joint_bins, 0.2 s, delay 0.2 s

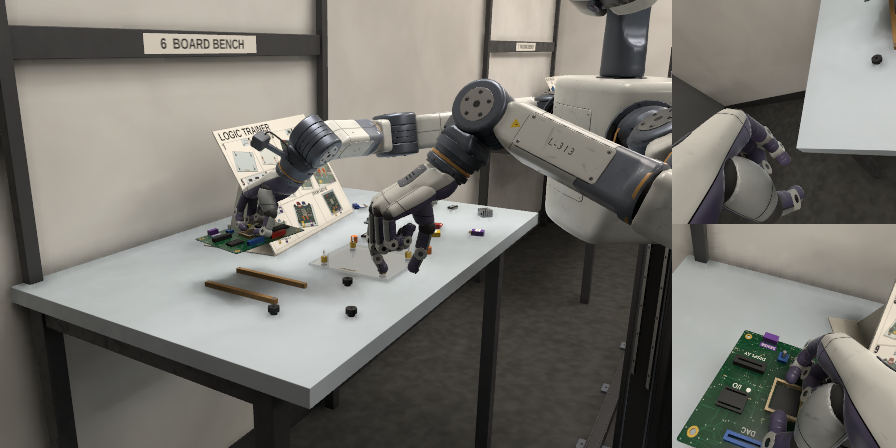R joints 83 11 -81 73 -139 92 -64, 704 -31 100, 25 23 -94, 63 -77 -2, 19, tips 17 23 107, 17 69 109, 6 45 63, -10 43 56, -22 41 51. L joints 57 76 -41 130 67 -84 48, 469 311 161, 0 0 -100, -100 0 0, 13, tips 15 -27 124, 15 -67 126, 7 -43 74, -10 -41 66, -22 -39 59. Torso joints 595. Base. Camera 573 1092 433, -3 -96 -27, -100 3 0

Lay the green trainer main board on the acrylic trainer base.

136 124 116 128 145 143 160 10 128 128 128 128 128 128 128 128 128 128 128 128 128 128 128 128 128 128 128 128 128 128 34 128 128 128 128 128 128 128 128 128 128 128 128 128 128 128 128 128 128 128
